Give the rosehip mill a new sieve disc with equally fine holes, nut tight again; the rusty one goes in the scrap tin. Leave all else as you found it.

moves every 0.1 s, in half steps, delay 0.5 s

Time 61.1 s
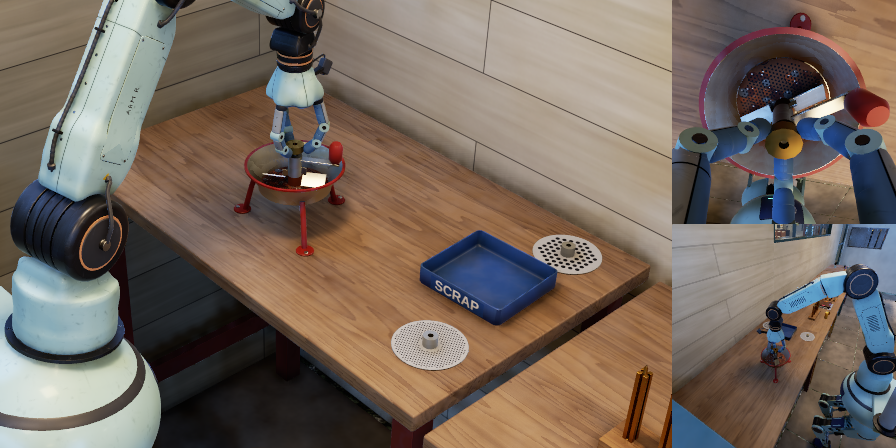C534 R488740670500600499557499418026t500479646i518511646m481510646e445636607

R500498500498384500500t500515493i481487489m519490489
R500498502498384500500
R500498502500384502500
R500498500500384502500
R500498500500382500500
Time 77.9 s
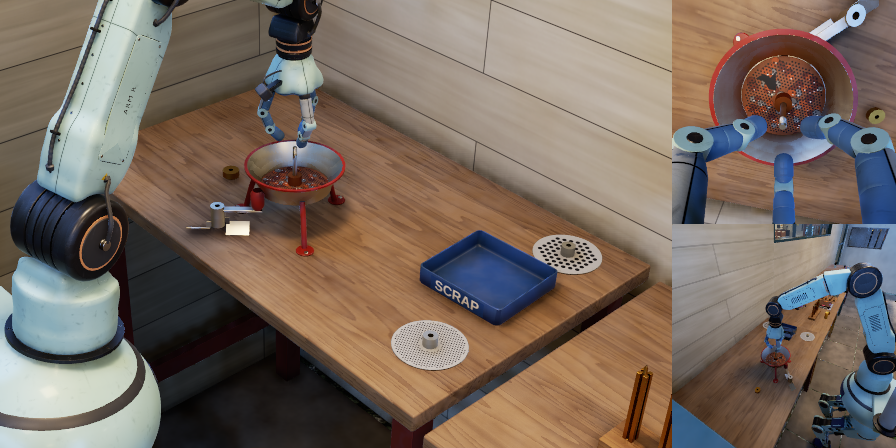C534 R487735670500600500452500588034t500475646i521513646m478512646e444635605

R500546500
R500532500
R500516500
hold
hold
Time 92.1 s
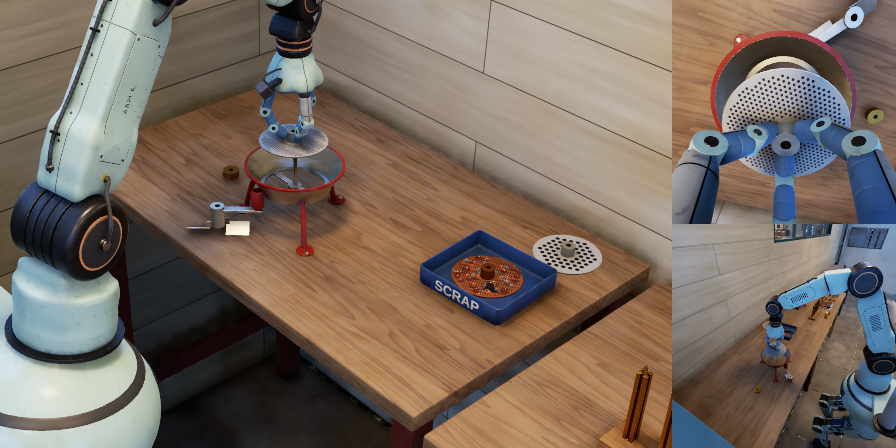C534 R487733670500600500452500588017t500486646i515509645m485509646e444635605

R500510500
R500510500
R500508500
hold
hold
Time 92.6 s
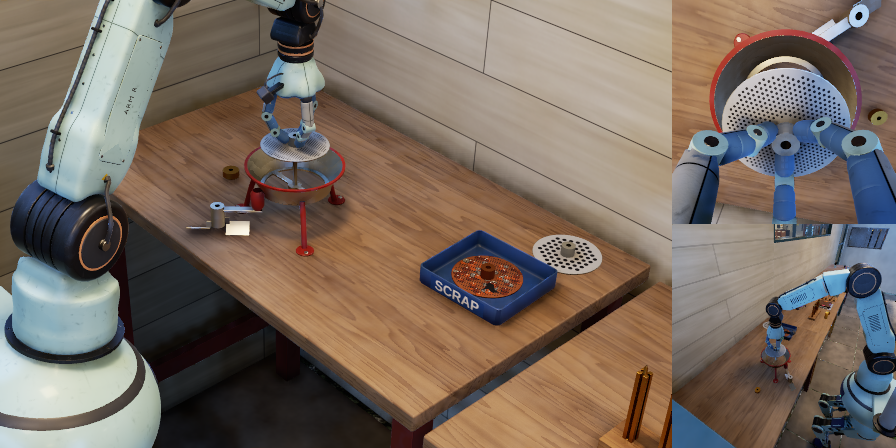C534 R488736670500600500452500588017t500486646i515509645m485509646e444635605

hold
R500516500
R500534500
R500544500
R500548500
R500550500
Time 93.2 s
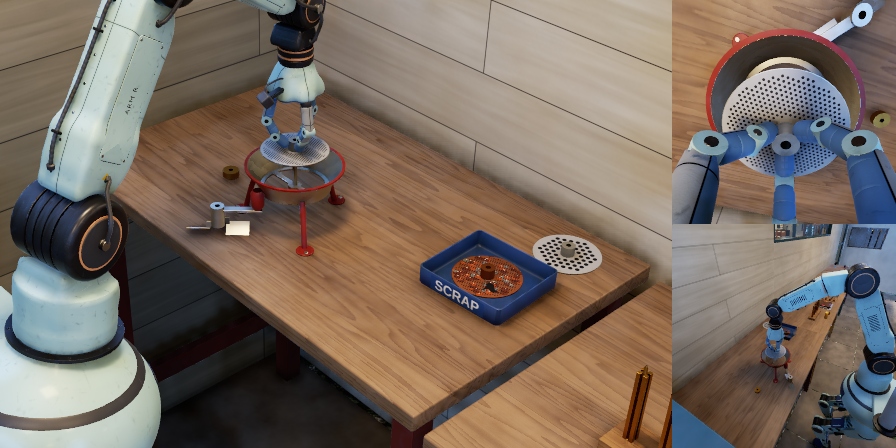C534 R488737670500600500452500588017t500486646i515509645m485509646e445636606

R500546500
R500534500t499514493i482492490m521487487
R500522500
R500512500
hold
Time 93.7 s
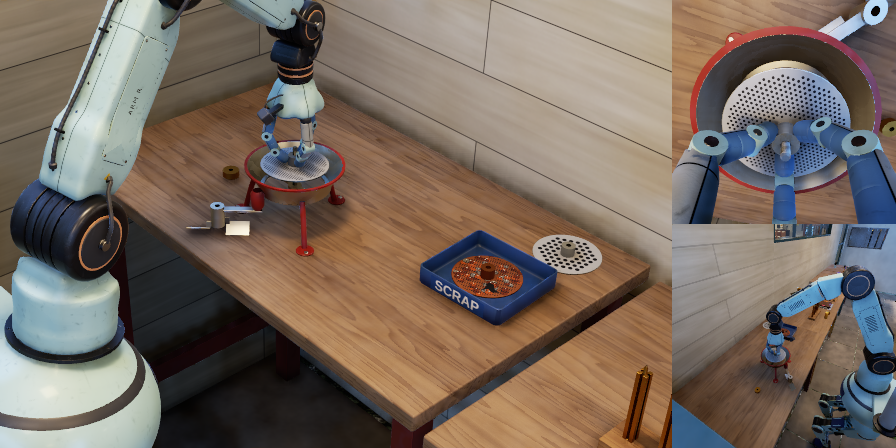C534 R488748670500600500452500588017t500486646i515509645m485509646e448639610

hold
hold
Rt499510495i486493493m516491491
Rt500504498i495498498m506497497
Rt500499500i501501500m499500500
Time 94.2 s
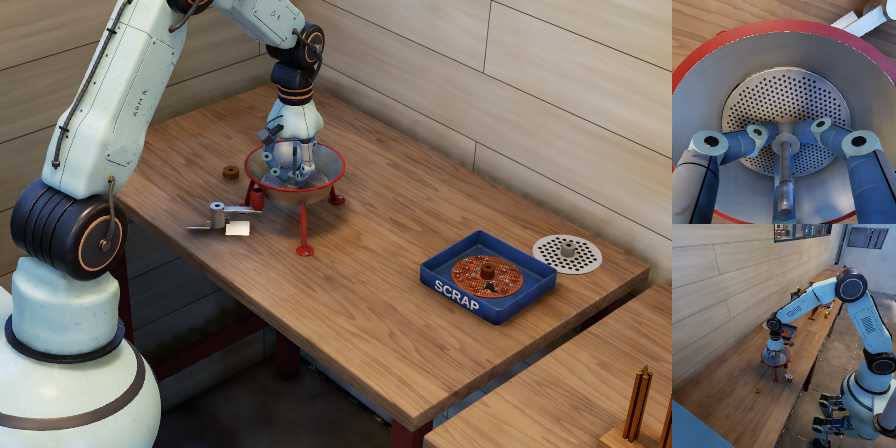C534 R488755670500600500452500588017t500486646i515509645m485509646e449641612

Rt500497500i503502500m497501500
Rt500495500i504502500m496502500
Rt500491500i507504500m494503500
Ri505502501m496502500
Ri502501501
Rt500499500
Ri500499500
R500496500
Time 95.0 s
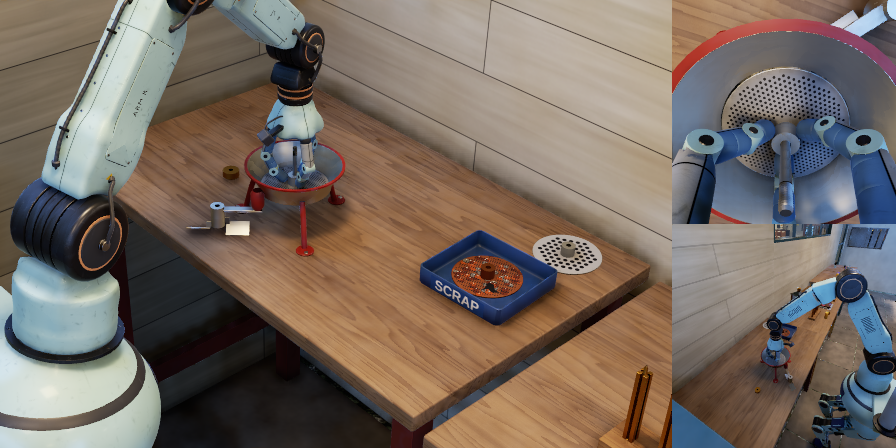C534 R488754670500600500452500588027t500480646i519512646m481511646e449641612

R500478500
R500456500
R500434500
R498420500
R491414496500498500500
R479420492
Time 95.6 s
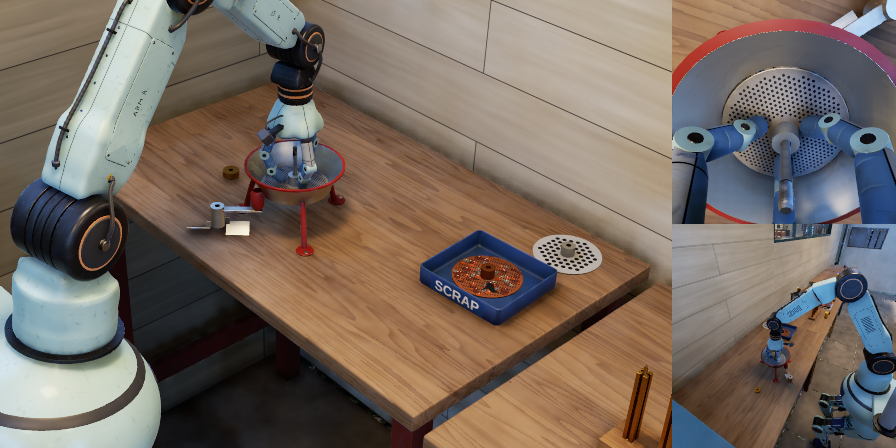C534 R488753670500600500452500588034t500475646i522512646m478512646e448640611

R448446483500498500500
R418470473500496500500
R403488468
R403496468500496502500
R405504468
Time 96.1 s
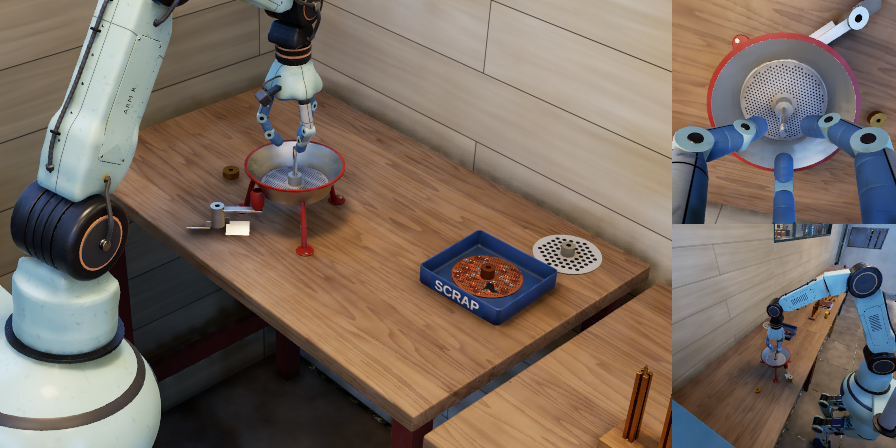C534 R486732669500600500452500587034t500475646i522512646m478512646e442634603

R410514469498496502500
R435542478
R467570491500498502500
R488586498
R498586500
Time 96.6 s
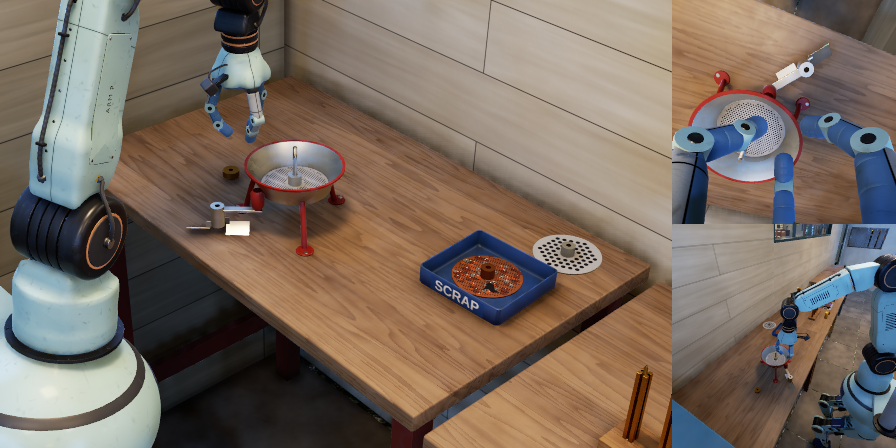C534 R461728661501600501449500586034t500475646i522512646m478512646e431626589

R500572498
R500554498
R500528500
R500510500
hold
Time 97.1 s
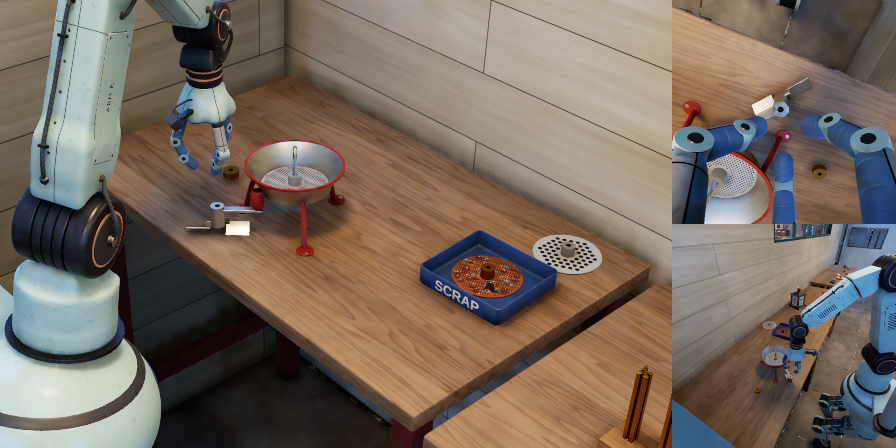C534 R452746658500600500447500585034t500475646i522512646m478512646e432628594

hold
R507516506
R512532511500502500500
R512542511500504500500
R509542508
R504536503
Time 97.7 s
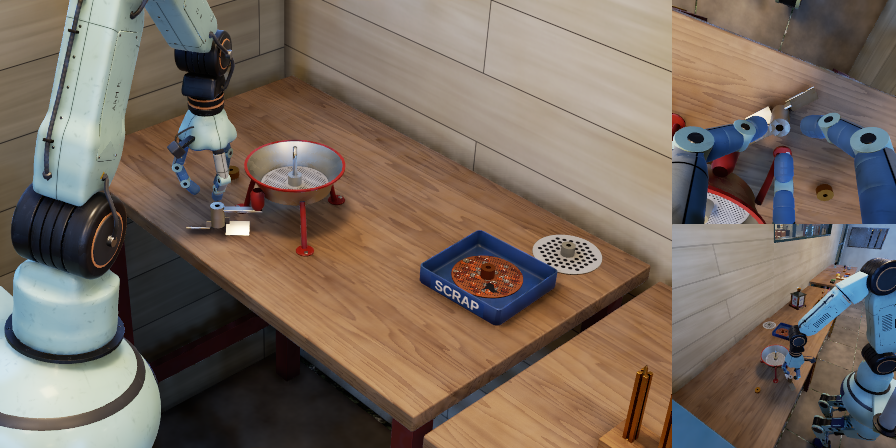C534 R452753657500600500447500585034t500475646i522512646m478512646e434630599

R502528500
R500516500
hold
hold
hold
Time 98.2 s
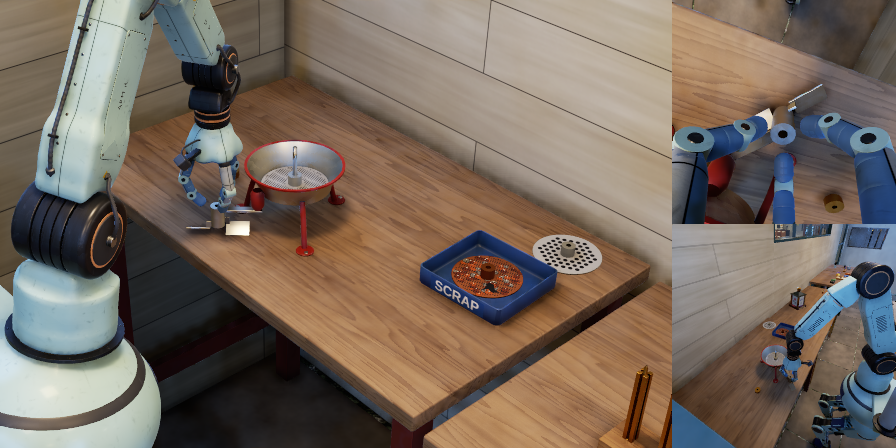C534 R454763660500600500449500586034t500475646i522512646m478512646e437634607

Rt500504500i496498500m504498500
hold
Rt500504500i496498500m504498500
Rt500504500i496498500m504498500
Rt500504500i496498500m504498500
Rt500504500i496498500m504498500
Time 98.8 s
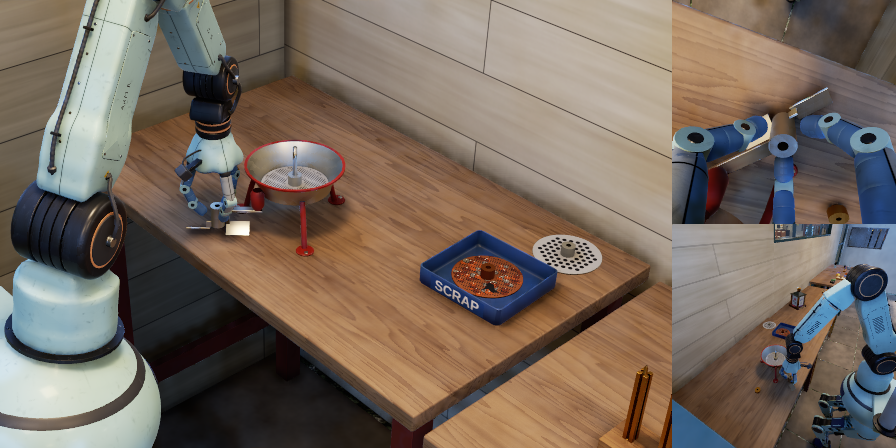C534 R454766660500600500449500586033t500476646i521512646m479512646e438635608

Rt500504500i496498500m504497500
Rt500505498i493496497m507496497
Rt500514492i481489488m519489488
Rt500523486i471483478m529483478
R495494495t500524485i470482476m530482476
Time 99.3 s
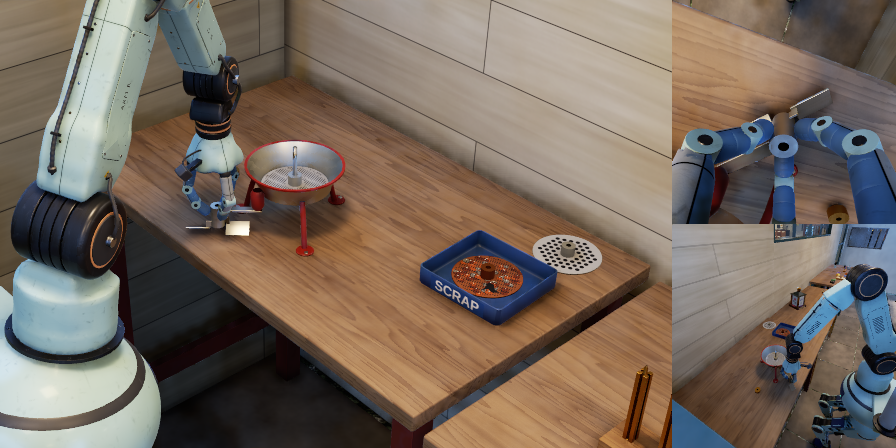C534 R454765660500600500449500586020t500482647i516509647m484509647e438635608

R484484489i471483477
R473470482i471484478
R468458479
R473442482i471486479m530482476
R486428491
R496418497
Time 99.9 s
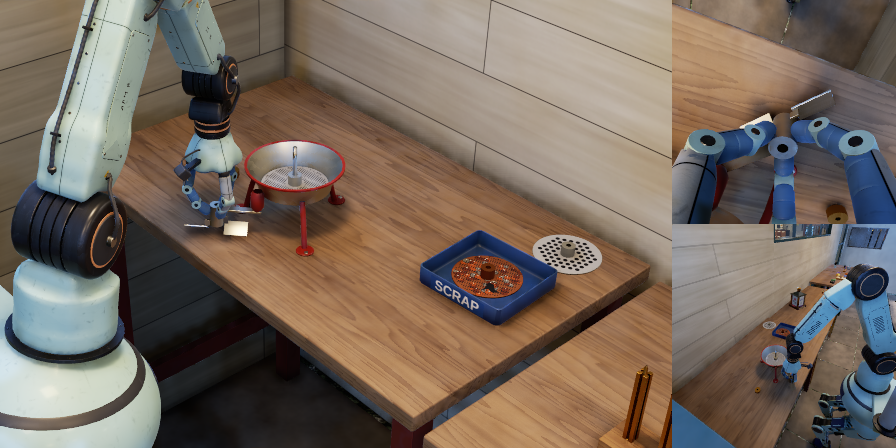C534 R453764658500600500449500586016t500484645i514507645m485508646e437634606

R502416500
R513420505500504500500i471487480
R534424513500506500500
R557438522500506500500
R575454530498508500500
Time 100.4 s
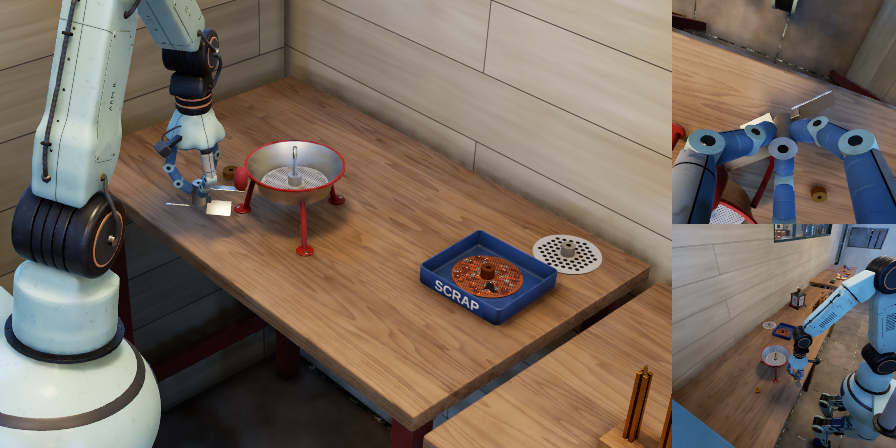C534 R447747655500600500449500586016t500484645i514506645m485509646e430627592

R585466534498508500500
R589468535500508500500
R589466533500508498500t500522487i471488480
R591464533500506498500
R579484531500506498500
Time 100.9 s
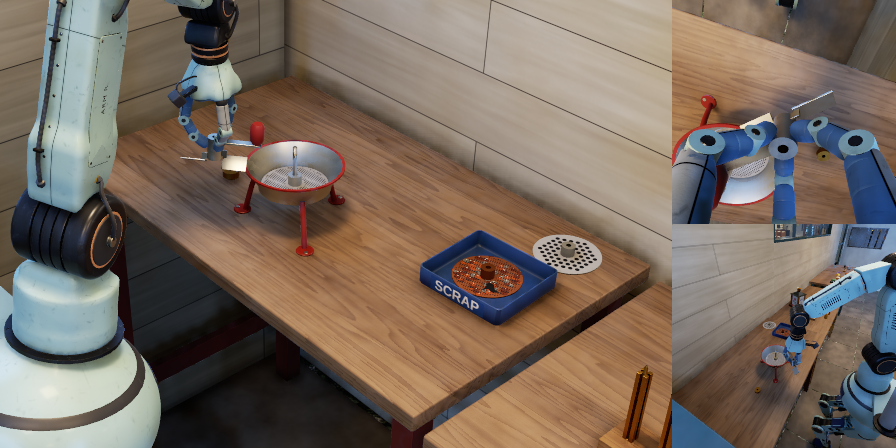C534 R459729659500600500453500588016t500485645i514506645m485509646e430626588

R562516525500508498500
R538536516500506498500
R517544506
R502534500
R498516500
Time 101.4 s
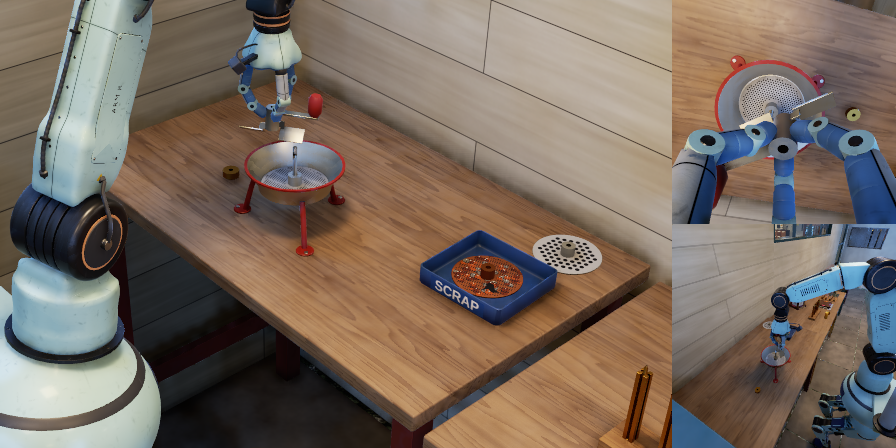C534 R484721669499600500460500592016t500485645i514507645m485508646e439631599

hold
hold
R498500500500500498500i471489480m530481475
R496502499502500492500
R494504499505500487500
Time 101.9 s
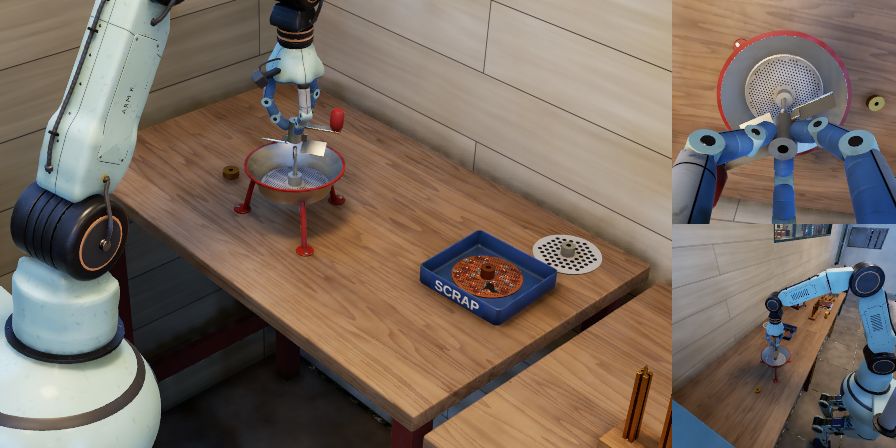C534 R488729670500600500462500592016t500485645i513507645m485508646e443634603

R496506499504500489500
R498508498501500494500i474487482m533483475
R500510498
R500510500i476486483m535485474
R500508500
R500508500
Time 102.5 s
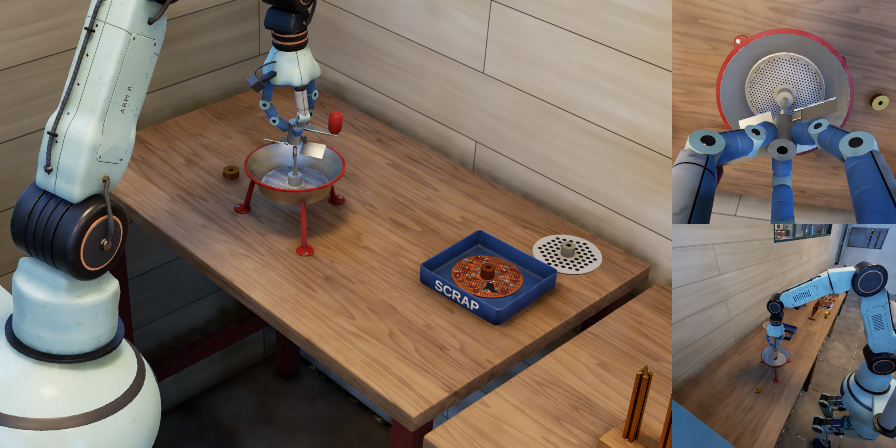C534 R487730670507600503462500592016t500485645i511509644m482506646e441633602

hold
hold
Rt499522487i476485483m535485474
hold
R500502500
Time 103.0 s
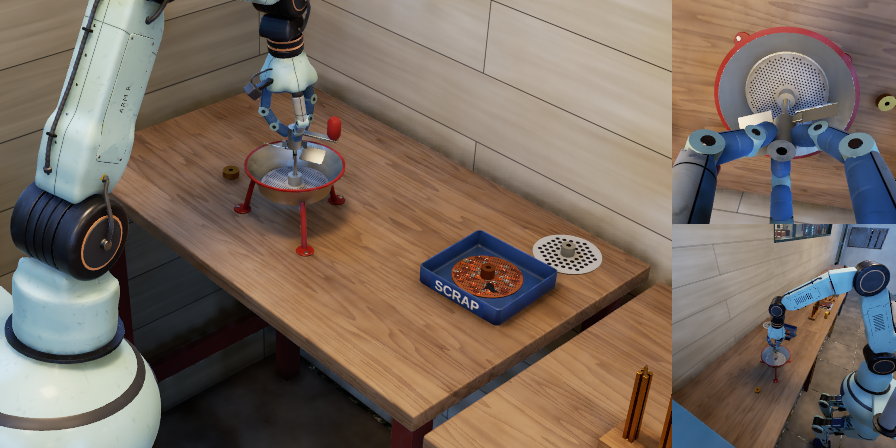C534 R487733670508600502462501592016t500485645i511509644m483507646e441633602

R500518500t499522487m535485473
R500534500t499521487m535484472
R500544500t499521487m535484472
R500548500t499521487m534484473
R500538500t499521487i473487481m533483474
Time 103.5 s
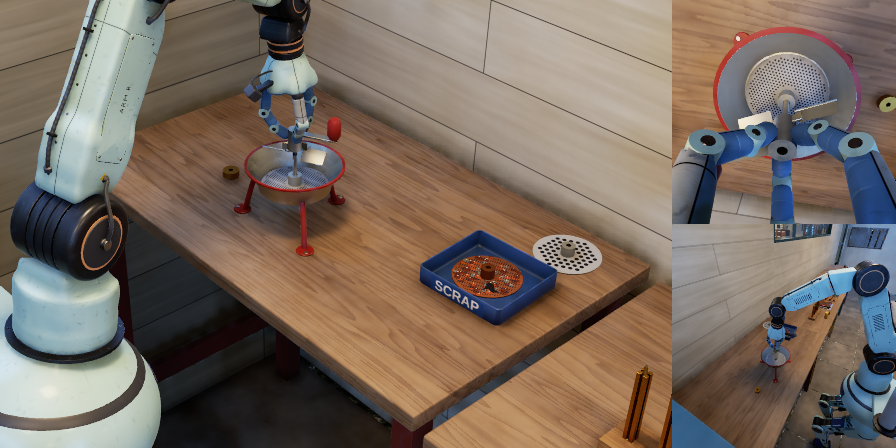C534 R487733670508600502462501592016t500485645i512508645m483508646e441633602

R498524500t499521487
R498512502t499521487m533483473
Rt499521488m533483474
Rt499521488i473488482
Rt499521488
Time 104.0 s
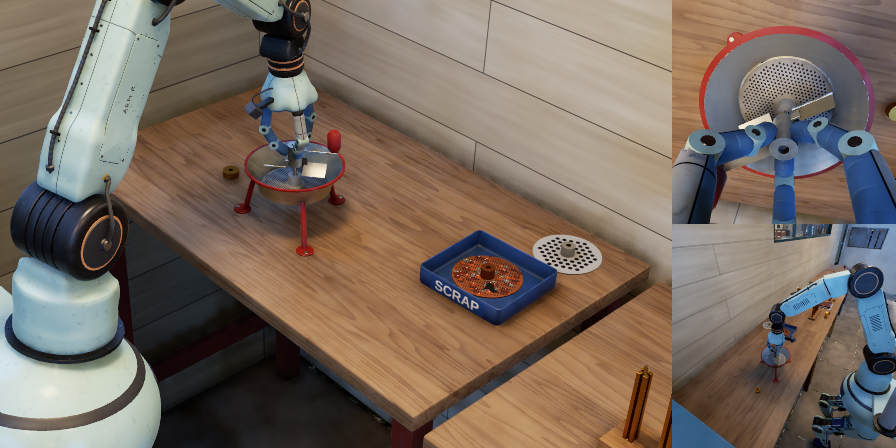C534 R487744670508600502462501592015t500485645i513507645m485509646e444636606

Rt499516491i479491487m527486481
Rt500506497i492497496m510495495
Rt500499500i501500500m499501500
Rt500497500i503501500m498502500
Rt500496500i504502500m497503500
Rt500489501i510507501m492505500
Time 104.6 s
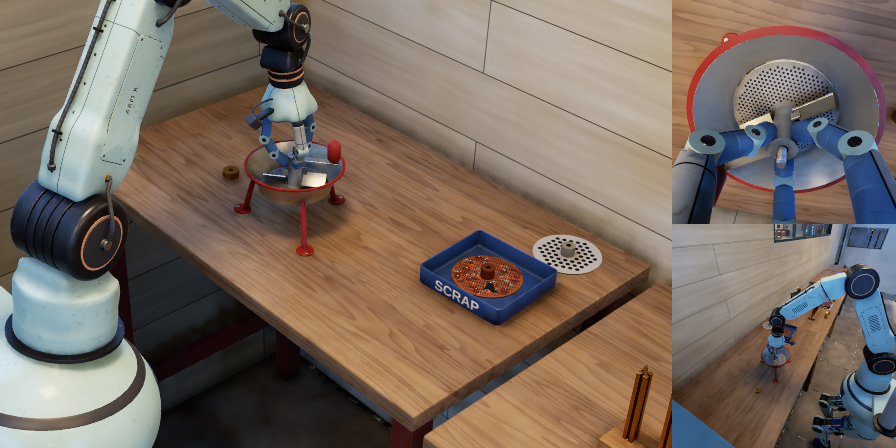C534 R487746670508600502462501592016t500485645i513507645m485509646e444636607

Rt500488501i509506501m492505500
Rt500493501m495503500
hold
hold
R500496498
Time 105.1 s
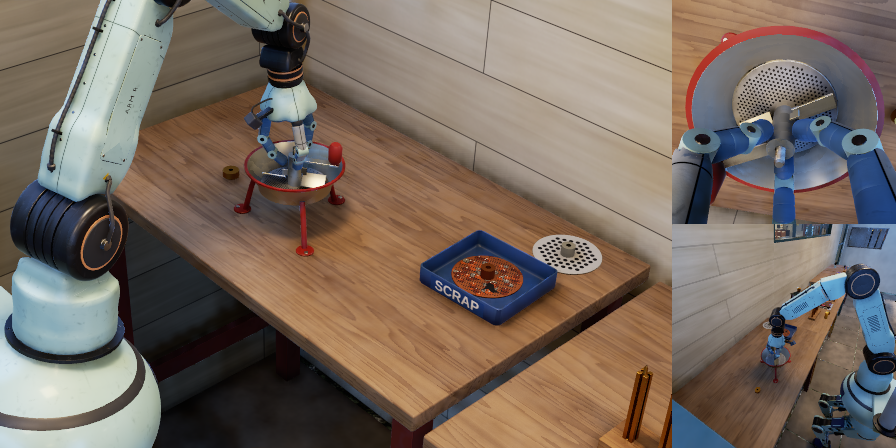C534 R487746670508600502462501592027t500479646i518509646m481511646e444636607

R500478498
R500456502
R494438507
R487432516500500502500
R467466540499500504500
R448508565
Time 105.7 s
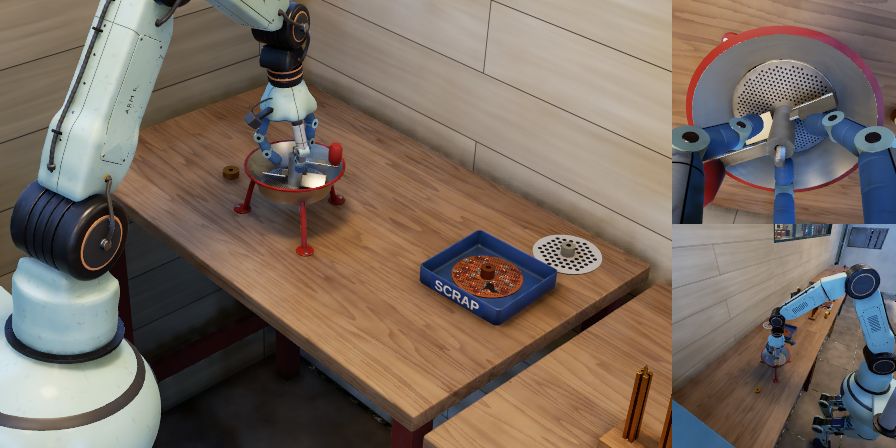C534 R487745670508600502462501592041t500471647i525514646m475514646e443635606

R437534577499500504500
R437540577499500504500
R438542573499500504500
R438542573
R438544573501500504500
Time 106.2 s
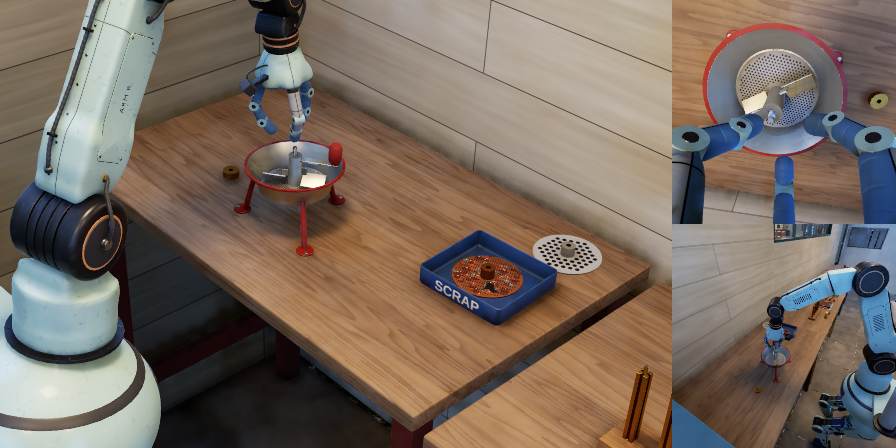C534 R480733678506600502462501592041t500471647i525514646m475514646e441635607

R443548568501500504500
R457562550499500504500
R475574530499500504500
R491568512
R499552504502500502500
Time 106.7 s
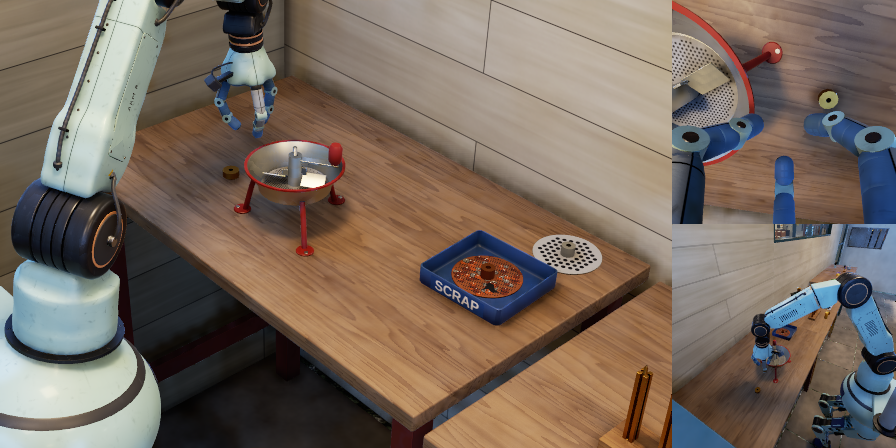C534 R464743697504600501462501593041t500471647i525514646m475514646e439644623

R500530500
hold
hold
hold
R500516498
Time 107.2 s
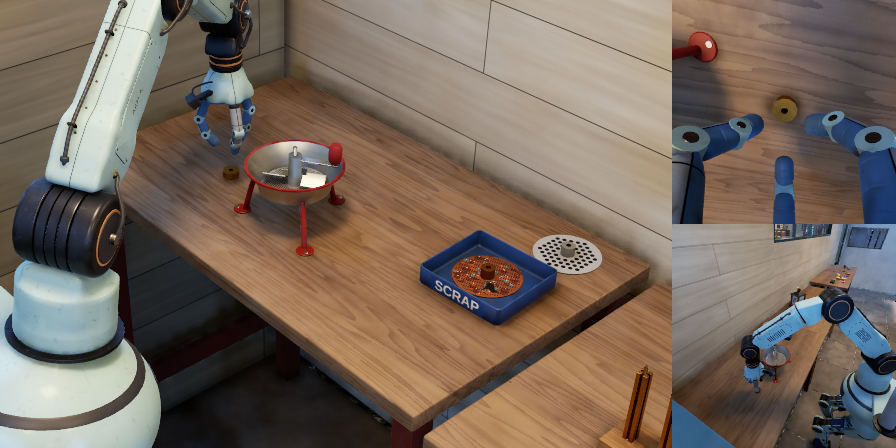C534 R456760706501600500462501593041t500471647i525514646m475514646e439655634

R500532498
R500538498
R500538500
R500532500
R500526500
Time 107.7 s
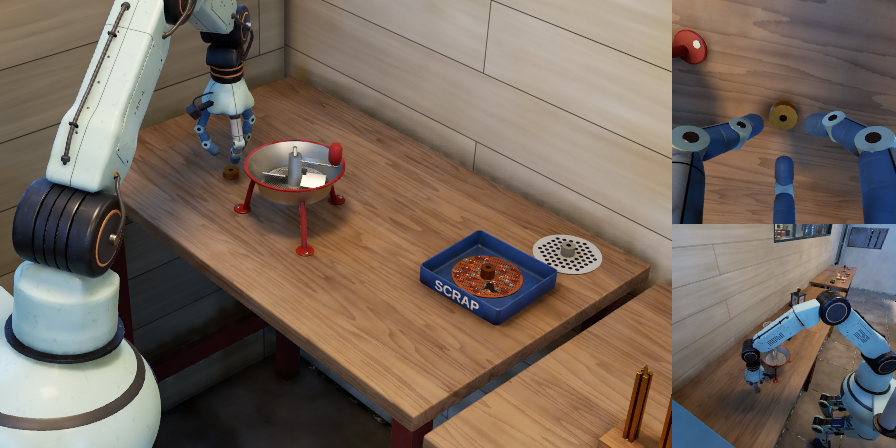C534 R456764706500600500462500593041t500471647i525514646m475514646e440655635

R500514500
hold
hold
hold
Rt500505500i496498500m504498500
